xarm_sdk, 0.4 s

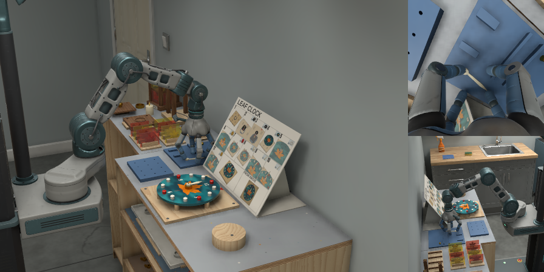R 581 128 19, -2 0 -100, 98 -17 -2, 68, tips 0 -44 158, 43 0 158, 0 43 157, -43 0 157. Base. Camera -140 -1639 871, 37 85 -38, 92 -39 0
arm.set_servo_cartesian([580.7, 128.1, 18.9, -178.6, 0.1, 80.0])
arm.set_gripper_position(359)
arm.move_thumb(0.0, -43.7, 157.8)
arm.move_index(43.2, 0.0, 157.5)
arm.move_middle(0.0, 43.1, 157.3)
arm.move_ring(-42.9, 0.0, 157.4)
base.move(0.0, 0.0, 0.0)

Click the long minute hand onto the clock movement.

arm.set_servo_cartesian([580.6, 128.1, 17.2, -178.4, 0.1, 80.0])
arm.set_gripper_position(243)
arm.move_thumb(0.0, -36.3, 157.0)
arm.move_index(35.5, 0.0, 156.5)
arm.move_middle(0.0, 37.1, 156.5)
arm.move_ring(-35.4, 0.0, 156.4)
base.move(0.1, 0.0, 0.0)
